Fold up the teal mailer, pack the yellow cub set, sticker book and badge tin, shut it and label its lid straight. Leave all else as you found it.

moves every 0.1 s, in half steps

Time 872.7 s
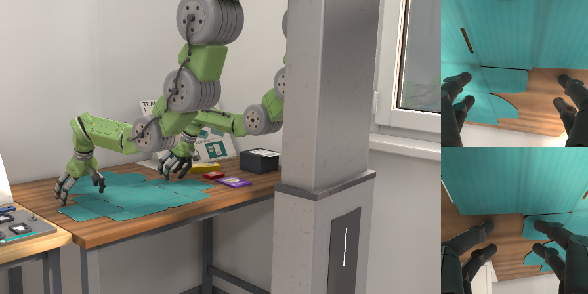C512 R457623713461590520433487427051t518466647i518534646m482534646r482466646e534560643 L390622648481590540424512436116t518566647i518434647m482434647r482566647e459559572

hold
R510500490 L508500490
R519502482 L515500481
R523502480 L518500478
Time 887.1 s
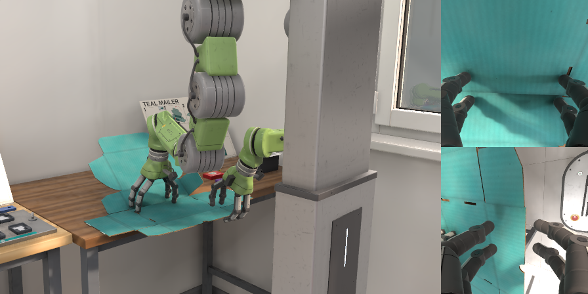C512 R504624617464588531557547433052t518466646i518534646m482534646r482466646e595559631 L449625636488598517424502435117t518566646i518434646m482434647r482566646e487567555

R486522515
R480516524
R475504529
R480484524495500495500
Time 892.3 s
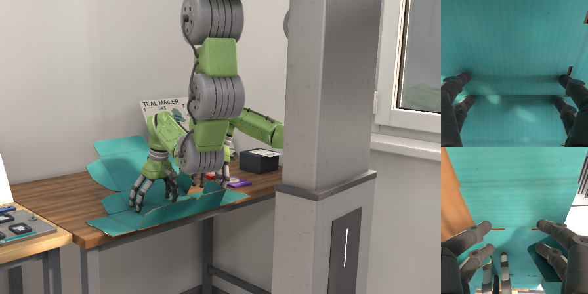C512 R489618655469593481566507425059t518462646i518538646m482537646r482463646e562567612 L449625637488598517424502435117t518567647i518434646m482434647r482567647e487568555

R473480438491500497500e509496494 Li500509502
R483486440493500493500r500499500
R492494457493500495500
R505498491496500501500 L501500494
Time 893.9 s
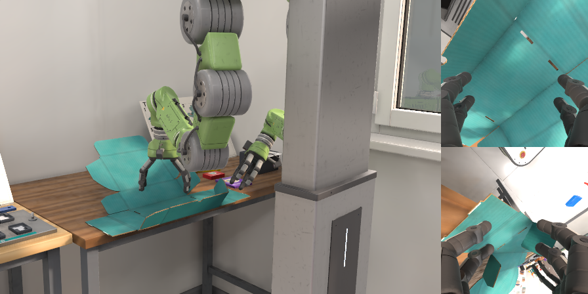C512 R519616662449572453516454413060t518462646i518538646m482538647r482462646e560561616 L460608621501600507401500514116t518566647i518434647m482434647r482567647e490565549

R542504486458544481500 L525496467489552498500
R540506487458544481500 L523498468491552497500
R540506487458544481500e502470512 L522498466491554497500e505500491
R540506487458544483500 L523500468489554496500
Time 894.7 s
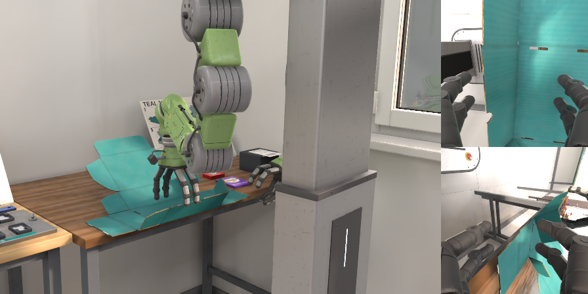C512 R533622657430553452464416460060t518462646i518538646m482538647r482462646e562554621 L468613610505600492430509571116t518566647i518434647m482434647r482567647e492565544

R503600481482536522500 L498554502478504482500
R497600482487534517500 L493534507473500476500
R491594485494532509500 L495526507483500483500
R490576488499524504500 L496522501492500491500
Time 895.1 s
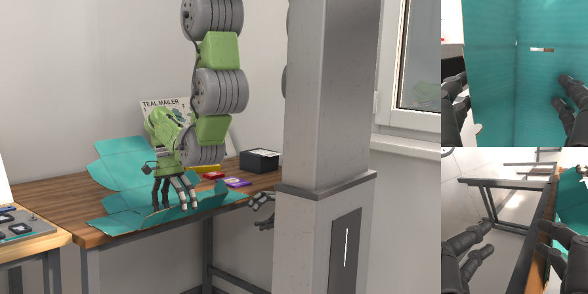C512 R532645654412536469469407480060t518462646i518538646m482538647r482462646e565564625 L467621611518596479434528570116t518566647i518434647m482434647r482562647e488563554

R494542491502512500500 L505522493
R499512496502504498500 L506522491r500505499
Lr500506499
L503520493491500495500r500506499
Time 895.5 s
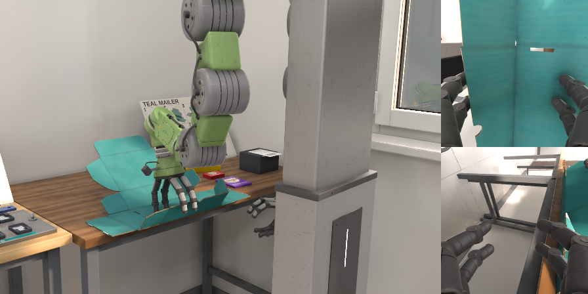C512 R532648653411537472468407480060t518462646i518538646m482538647r482462646e566566626 L468622611517597480434526570117t518567646i518434647m482434647r482563646e488564553

hold
Lr500507500
R498500500 Lr500508500
Li500505500m500505500r500509499
Lt500499501i500516503m500516503
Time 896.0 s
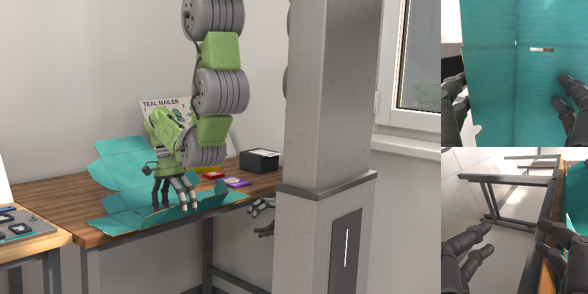C512 R532648653411537472468407480060t518462646i518538646m482538647r482462646e566566626 L468621611517597481434526570115t518566646i518435647m482435647r482563647e488564553

Li500519503m500519503
Li500519502m500519502
L503520495i500519501m500519501
Li500519500m500519500
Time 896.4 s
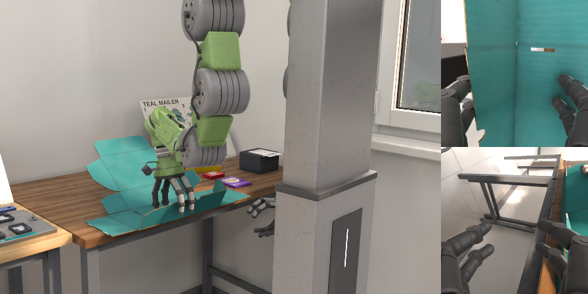C512 R532648653411537472468407480060t518462646i518538646m482538647r482462646e566566626 L468621611517597480434526570096t518566647i518454649m482454649r482564647e488564553

Li500519499m500519499
Li500519498m500519498
Li500519497m500519497
hold
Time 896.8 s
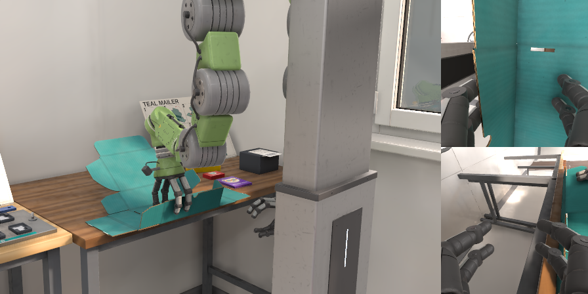C512 R532648653411537472468407480060t518462646i518538646m482538647r482462646e566566626 L468621611517597481434526570074t518566647i518475648m482476648r482564647e488564553

hold
hold
hold
hold
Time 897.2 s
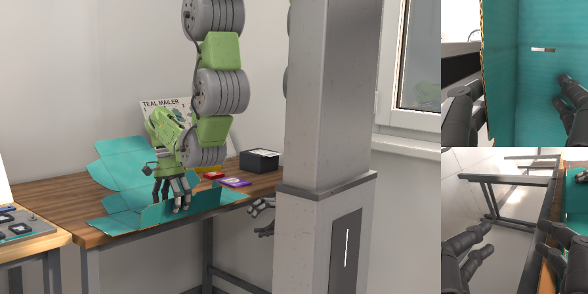C512 R532648653411537472468407480060t518462646i518538646m482538647r482462646e566566626 L468622610517597481434526570069t518566647i518481647m482481647r482564647e488564553

R479504520500502500500 L501522496493500493500
R462508537500504500500 L501522496494500491500
R459504542 L501524496494502489500
R464492539500500498500 Li500507500m500507500
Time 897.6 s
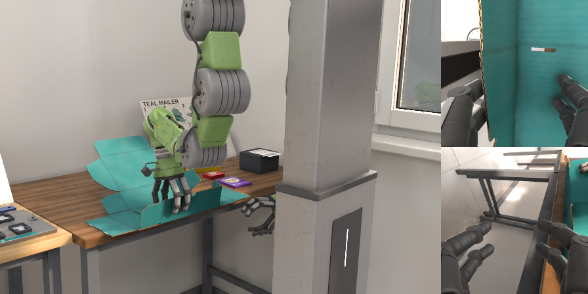C512 R526649659411537473468407481060t518462646i518538646m482538647r482462646e565567629 L468622610519597482434526571068t518565647i518481647m482481647r482564647e488564552

R478470526501498494500 L501524496492500491500i500511499m500510499
R492450512505494491500 Li500510500m500510500
R498434502506486487500 Li500512498m500511499
R496424501505478485500 Li500510497m500510498
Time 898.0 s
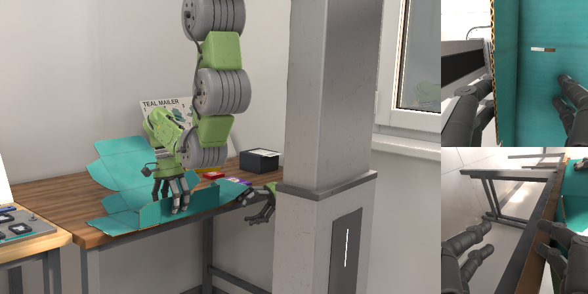C512 R524641662414542471464409477060t518462646i518538646m482537647r482462646e562564623 L468622610519597483434525571063t519565647i518487648m482486647r482564647e488564552

R488424500507472482500 Li500508496m500508497
R482432499507470481500m500501499
R477436498506470479500m500502499
R473438497506470479500
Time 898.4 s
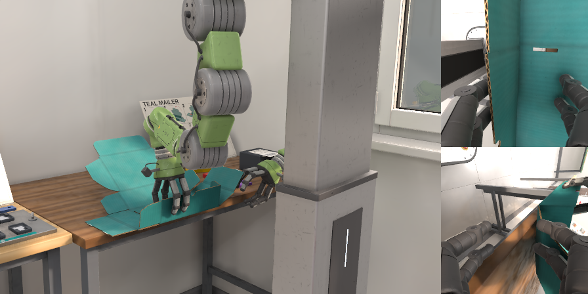C512 R522625661430557456456418463060t518462646i518538646m482535646r482462646e560557619 L468622610519597483434525571065t519569646i518487647m482487648r482567646e488564552

R458444505507472481500m500505500 L499522496490502490500
R444452514505474483500
R431462521504478489500
R425472522501482494500m500503500
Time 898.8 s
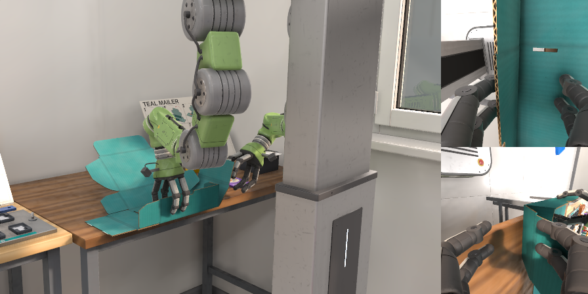C512 R512614662447567448454426451060t518462646i518538646m482538646r482462646e559552623 L468622610519597483434525571062t519568646i518489646m482490647r482567646e488564552

R421482524497486496500
R422490528496488499500m500503500
R422494532492490499500m500502501
R425498534490490500500
